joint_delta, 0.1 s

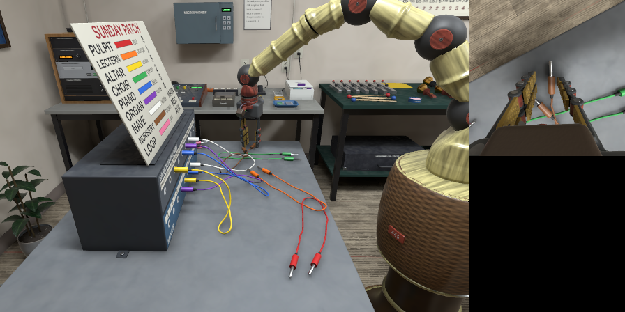R joints 46 34 23 71 -10 52 94, 487 -523 24, -9 -10 -99, -73 68 0, 40. Torso joints 183. Base. Camera 894 553 494, -27 -87 -42, -95 30 -1

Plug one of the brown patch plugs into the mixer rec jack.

R490504500497476507524460 B500500500
